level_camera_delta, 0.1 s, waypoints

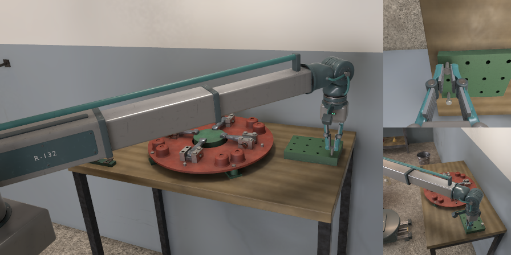R 367 585 1099, 0 100 0, -89 0 45, 12. Camera 1468, -4 41 91, 100 9 0

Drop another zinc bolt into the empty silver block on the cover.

R491451501500500500489
